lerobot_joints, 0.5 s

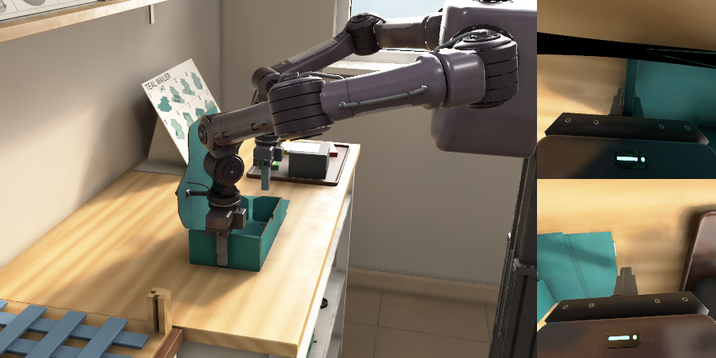R joints 82 39 -109 71 -65 1 122, 547 -281 891, 0 0 -100, 1 -100 0, 0. L joints 79 23 -105 70 -68 -3 139, 541 132 884, 1 0 -100, 2 -100 0, 9. Torso joints 833. Base. Camera 183 1295 1534, 21 -91 -36, -97 -23 2
{"right_j1.pos": 82.0, "right_j2.pos": 39.5, "right_j3.pos": -108.5, "right_j4.pos": 71.2, "right_j5.pos": -65.4, "right_j6.pos": 1.2, "right_j7.pos": 122.3, "right_grip.pos": 0, "left_j1.pos": 79.3, "left_j2.pos": 22.5, "left_j3.pos": -105.4, "left_j4.pos": 69.7, "left_j5.pos": -67.8, "left_j6.pos": -3.2, "left_j7.pos": 139.2, "left_grip.pos": 8, "t1.pos": 833.0, "forward.pos": 0.0, "left.pos": 0.0, "turn_left.pos": 0.0}

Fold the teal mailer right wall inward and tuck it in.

{"right_j1.pos": 79.6, "right_j2.pos": 37.1, "right_j3.pos": -108.2, "right_j4.pos": 69.4, "right_j5.pos": -64.0, "right_j6.pos": 0.2, "right_j7.pos": 123.0, "right_grip.pos": 0, "left_j1.pos": 79.0, "left_j2.pos": 22.1, "left_j3.pos": -105.5, "left_j4.pos": 68.7, "left_j5.pos": -67.8, "left_j6.pos": -2.5, "left_j7.pos": 138.7, "left_grip.pos": 4, "t1.pos": 832.8, "forward.pos": -0.1, "left.pos": 0.0, "turn_left.pos": 0.0}
